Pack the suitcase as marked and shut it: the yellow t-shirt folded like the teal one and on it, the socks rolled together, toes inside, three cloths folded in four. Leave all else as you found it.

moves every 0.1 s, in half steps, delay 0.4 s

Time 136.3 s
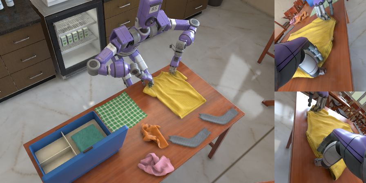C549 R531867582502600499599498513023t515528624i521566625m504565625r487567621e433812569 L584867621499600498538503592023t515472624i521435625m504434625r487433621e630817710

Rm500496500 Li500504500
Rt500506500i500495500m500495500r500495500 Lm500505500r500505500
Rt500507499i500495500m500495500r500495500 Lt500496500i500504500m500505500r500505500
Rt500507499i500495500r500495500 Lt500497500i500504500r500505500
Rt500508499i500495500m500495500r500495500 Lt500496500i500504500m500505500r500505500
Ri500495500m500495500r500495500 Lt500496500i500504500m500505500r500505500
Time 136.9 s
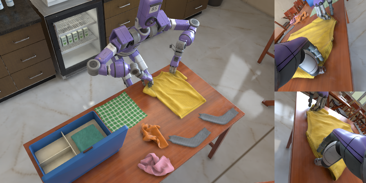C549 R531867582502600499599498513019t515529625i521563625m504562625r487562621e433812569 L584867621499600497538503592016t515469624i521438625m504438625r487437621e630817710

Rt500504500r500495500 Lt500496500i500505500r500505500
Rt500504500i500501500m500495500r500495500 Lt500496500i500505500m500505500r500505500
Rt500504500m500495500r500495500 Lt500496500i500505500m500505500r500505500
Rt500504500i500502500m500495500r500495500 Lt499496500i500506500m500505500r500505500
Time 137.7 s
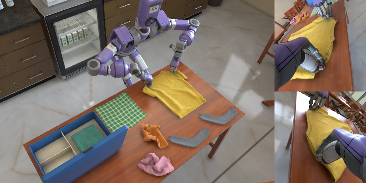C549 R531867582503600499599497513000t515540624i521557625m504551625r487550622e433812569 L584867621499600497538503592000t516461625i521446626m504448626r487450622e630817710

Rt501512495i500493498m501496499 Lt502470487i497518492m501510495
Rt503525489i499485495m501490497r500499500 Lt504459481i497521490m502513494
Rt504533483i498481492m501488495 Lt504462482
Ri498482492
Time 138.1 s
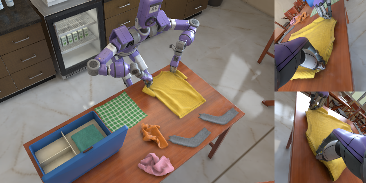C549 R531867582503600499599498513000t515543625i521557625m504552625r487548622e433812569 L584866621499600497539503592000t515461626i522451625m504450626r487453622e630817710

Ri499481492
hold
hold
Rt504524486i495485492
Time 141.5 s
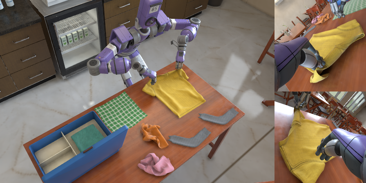C549 R539848572514599498598486487000t514562619i523550621m504545622r487551622e435810568 L591848611498599486513514598000t512455625i521453624m501450626r487453622e632812708

R498504506500484504500t497477507i502512502m498515503r499509500 L490510513505508498500
R496506509500476506500t497474507i502517503m499520503r499517501 L488516519508512497500
R496508511499472508500t496471506i502515502m499517502r499512500 L487520523508514497500
R493508512500472511500t499482502i500508501m500510501r501509500 L487520523510516497500
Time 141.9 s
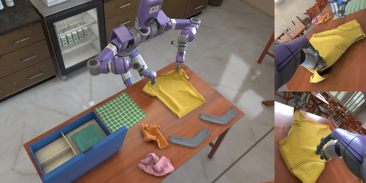C549 R539848572514599498598486487000t514558620i524551621m503546622r487551622e435810568 L591848612498599486514514598000t512455625i521453624m501450626r487453622e632812708

R493508512500470511500t500490500i498503501m501504501e515496491 L487520521509516499500
R495510513499470508500t502496498 L488520519509516499500
R493510512499472508500t502500498i498500501m502501500 L488522519510516497500
R492510514499470508500i498499501m501500500 L488522519508516497500
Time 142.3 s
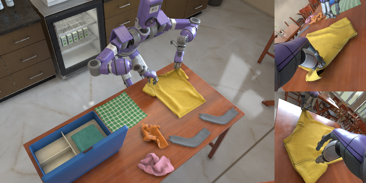C549 R538850575507600499599493508024t510528627i527567623m501566624r486566622e437810566 L588852617499600493525507597000t512455625i521453624m501450626r487453622e631812709

R493510512500470504500t502501499i498499501 L489520517505516498500
R492512514501470503500 L489522517505518498500
R491512516500470500500i499499500 L490522515505520498500
R490512515500468500500i499500500 L492524514506520496500
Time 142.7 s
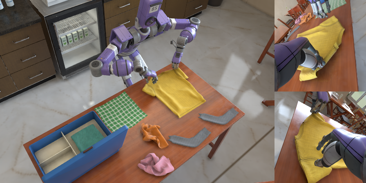C549 R536852577501600499595499531028t513526626i524568624m503568625r487568622e440810565 L585857621500600499536501593000t512455625i521453624m501450627r487453622e631813709

R490512513500470500500i499500500m501500500 L493522512505518498500
R493510512500476500500t501500499 L494518510505516498500
R494508509499484502500 L497512507503512499500
R497504503499492502500 L499506504
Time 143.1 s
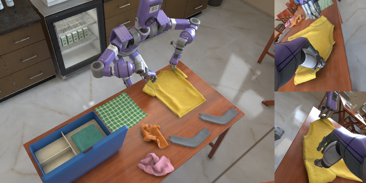C549 R534854581501600500585500552027t514526625i522568625m503568625r487568622e441812564 L583862625503600503549496587000t512455625i521454624m501450627r487453622e631814709

R499502502
hold
hold
Lt507467484i497517491
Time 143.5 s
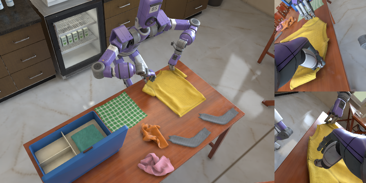C549 R533856582500600499578500563027t515526624i522568625m504568625r487568622e443813563 L583864627504600505557494582000t512455625i521454624m501450627r487453622e631815708

Lt505478490i499506497m503507495r500495500
Lt503501498i500493500m502494498r500490500
Lt503514500i500486500m501485499r500479502
Lt502520500i499484500m501488499r500484501
Lt502520501m502487500r500490499
Lt500510500i499492501m501494500
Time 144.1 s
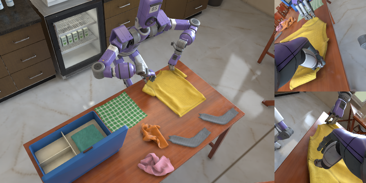C549 R533856583500600499578500563027t515526624i522568625m504568625r487568622e443813563 L582864627504600505556494582000t513454624i522449625m502447626r487449622e631815708

Lm501497500r500499499
hold
hold
hold
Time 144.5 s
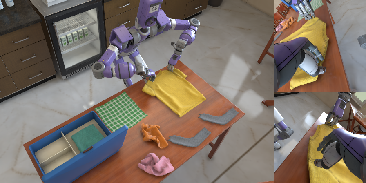C549 R533856583500600499578500563027t515526624i522568625m504568625r487568622e443813563 L582864627504600505556494582024t515473624i521435625m504434625r487433622e631815708

L500498500501502498500
L500494500t500499500
L500490500500504500500
L500488500499506502500
L501484498499512502500
L501480496497518503500
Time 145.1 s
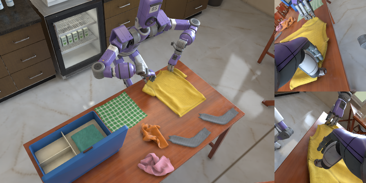C549 R533856583500600499578500563027t515526624i522568625m504568625r487568622e443813563 L583864627504600505557493582027t515474624i521433626m504432625r487433621e631815708

L503478493496524505500
L506476490496526505500
L504476489496524505500
L504482491497518503500
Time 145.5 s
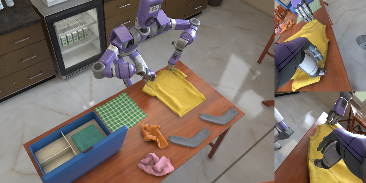C549 R533856583500600499578500563027t515526624i522568625m504568625r487568622e443813563 L583861626504600504563494578026t515474624i521433626m504432625r487433621e631814707

L502492494497508501500
hold
hold
R501500498501506498500 L503500499500494500500
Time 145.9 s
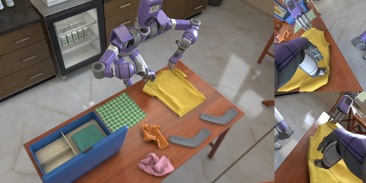C549 R533856583500600499578500563027t515526624i522568625m504568625r487568622e443813563 L583856624501600500576499565026t515473624i521433626m504432625r487433621e632814705

R500502496501516498500 L505502498499486502500e500490511
R500504496501524498500e484492508 L505504498499480502500
R500504494501528498500 L506506496499476502500
R500506494501530498500 L509510495499474502500
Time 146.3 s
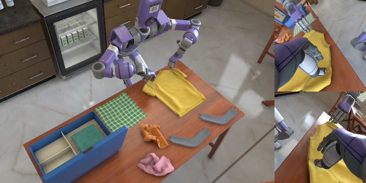C549 R533856583500600499578500563027t515526624i522568625m504568625r487568622e442813564 L584855624500600499577500564026t515473624i521433626m504432625r487433621e632814705

R500510494501530498500 L508512497498474499500
R500512496501530498500 L505512498498474499500
R500514496501530498500 L503512497499474502500
R501514496501528498500 L503514497499474502500
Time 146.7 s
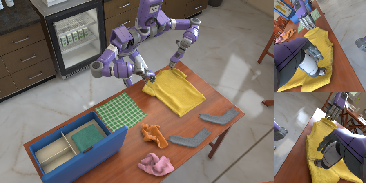C549 R533857581502600500588499547027t515526624i522568625m504568625r487568622e438812566 L585856623499600499566501575026t515473624i521433626m504432625r487433621e632812708

R501514498501526498500 L503516497497476501500
R501516498500518500500 L502518501498486499500
R501520498500510500500 L502520501500492500500
R500522500500504500500 L501522498500496500500
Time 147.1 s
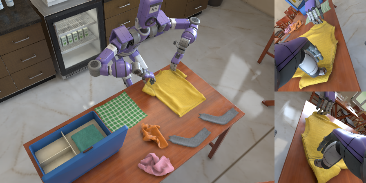C549 R533860580503600500597497526027t515526624i522568625m504568625r487568622e435812568 L586859622499600498549502587026t515473624i521433626m504432625r487433621e631813711

R500524500500502500500 L501524498500496500500
R500522500500502500500 L500520500
R500516500500502500500 L500516500
Ri499501500r500498500
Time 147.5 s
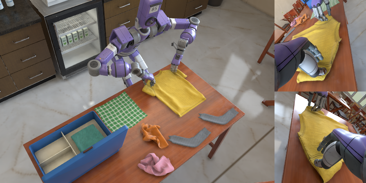C549 R533863580503600500599497514027t515526624i522568625m504568625r487568622e434813568 L587863622499600497540503592026t515473624i521433626m504432625r487433621e630815712

Rt501505500i499499500m500499500r500495500
Rt502510498i499496499m500497499
Rt502514497i500493499m500496499 Li501499500
Rt501511497 Lm500501500
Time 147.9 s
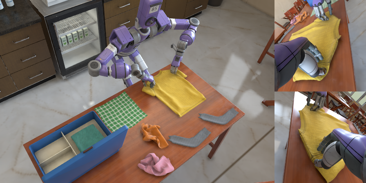C549 R533867580503600500599497513027t514526624i522568625m504568625r487568622e434814568 L587867622499600497539503592026t515473624i521433626m504432625r487433621e630816712

Rt500503500i500497500r500498500 Lt500500501
Rt500498501i500500501
Rt500495502m500500501r500498500 Lt500501501
Rt500495502i500501501r500498500
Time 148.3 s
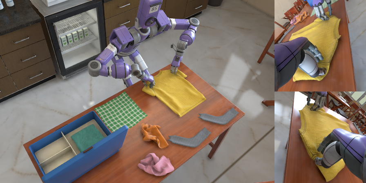C549 R533867580503600500599497513013t516536622i521564624m504565624r487563622e435814568 L587867622499600497539503592026t515473624i521433626m504432625r487433621e630816712

Rt499495502m500499501r500498500
Rr500498500
Rr500498500 Li499500500
Rt500501500i500499500m500498500 Lt500494500i499506500m500505500r500505500
Rt500505499i500496499m500497499
R500506500t500507498i500495499m500496499r500499500 L498506499i500506500m500505500
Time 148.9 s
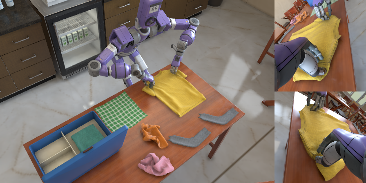C549 R534867580503600500599497513012t516536623i521562625m504563625r487560622e434814568 L587866622499600497539503592026t515473625i521433626m504433625r487433621e630816711

Lt500494500i500506500m500505500r500505500
Ri500497499m500497500r500498500 Lt501494500i500506500m500505500r500505500
Rt500503499i500497499 Lt501494500i500507500m500506500r500505500
Lt501493499i500507499m500506499r500505500
Rm500499500 Lt501493499i500508499m500506499r500505500
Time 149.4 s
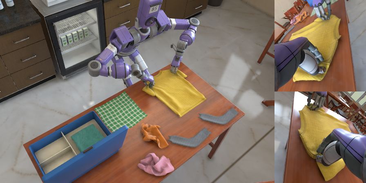C549 R534867580503600500599497513005t516540622i521559624m504560624r487558622e435814568 L586866622499600497539503592016t514469625i521438626m504438625r487437621e630816711

Rr500499500 Lt500494500i500508499m500506500r500505500
Rm500499500 L502506501t500495500i500507499r500505500
Lt500493500i500507498m500505500r500505500
Lt500497499i500504499r500506500
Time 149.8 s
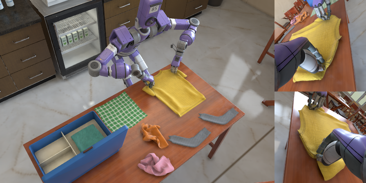C549 R534867580504600500599497513001t516542621i521558624m504558624r487557622e435814568 L586866621499600497539503592002t515462625i521445626m504445625r487444622e630816711

Lt500492497i499505498m500504498
Lt501487495i499506497m500505497
Lt501484494i499509496m500505497
Li499508497
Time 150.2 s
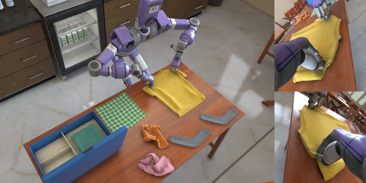C549 R534867580504600500599497513000t516543621i521558624m504558624r487556622e435814568 L586866621499600497539503592000t515460626i521452625m504448627r487450622e630816711

hold
L500506500t502485495i499508497
R500504500
L500506500
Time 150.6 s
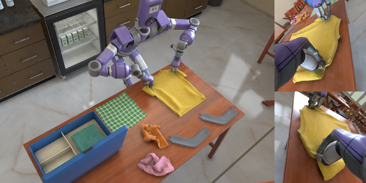C549 R534867580504600500599497513000t516543621i521558624m504558624r487556622e435814568 L586866621499600497539503592000t515459625i521452625m503448626r487453622e630816711

R500504500
R502504501t500502500i500498500 L499506497
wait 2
Rt500503499i500497499m500499500r500499500 L500506500
hold
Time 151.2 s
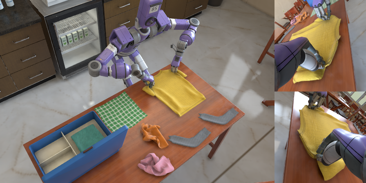C549 R534867580503600500599497513000t516543621i521557624m504557624r487556622e435814568 L586867621499600497539503592000t514459625i521452625m503448626r487453622e630816711

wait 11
R499500502500502500500 L500502500500498500500
R499496504 L500496500
R499488504500502500500 L500488500500498500500
R499478502 L500480500500496500500
R500474500500504500500 L501474498
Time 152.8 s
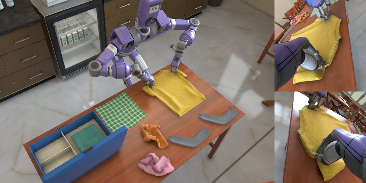C549 R534867580503600500599497512000t516542622i521557624m504557624r487555622e435814568 L586866621499600497538503592000t514459625i521452625m503448626r487453622e630816711

R500472500500504500500t501504499 L501470496499496502500
R503468499501508498500 L501468496497492501500
R503464497501512498500r500499500 L504466495497488501500
R504460495499512497500m500499500 L505462493497488501500
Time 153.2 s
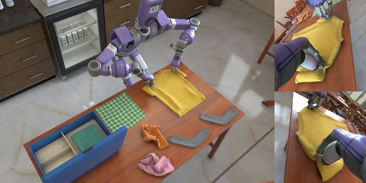C549 R534863581503600500599497510000t515542622i521557624m504556624r487555622e435813568 L586862621499600497536503593000t514459625i521452625m503448626r487453622e631815711

R506456491499512497500 L508456490497488501500
R510454487501512496500 L509452489497488501500
R512452486501512496500e509484493 L510450487497486501500e504480489
R510458487499510497500 L509458489498488499500
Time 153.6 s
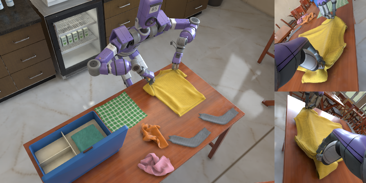C549 R535855580505600499600495503000t516543622i521557624m504556624r487554622e434811568 L587855620499600495529505596000t514459625i521452625m503448626r487453622e631813710

R506468490498508499500 L508470490498492499500
R504484495 L504486495
R503494499500502500500 L501494498
hold
